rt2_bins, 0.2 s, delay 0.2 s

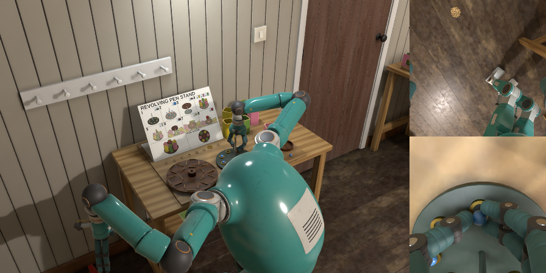R 346 -392 834, 1 0 -100, -94 -35 -1, 7, tips 0 -13 145, 12 11 146, -12 11 147. L 262 548 1009, 0 0 -100, 61 -79 0, 126, tips 0 75 145, 12 -74 147, -12 -74 147. Base. Camera -521 1034 1998, 50 -67 -55, -81 -59 -3

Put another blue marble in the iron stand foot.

0 128 128 127 128 128 128 244 128 125 129 128 129 128 128 131 129 128 128 128 128 128 128 0 128 128 128 128 128 128 128 128 128 128 128 128
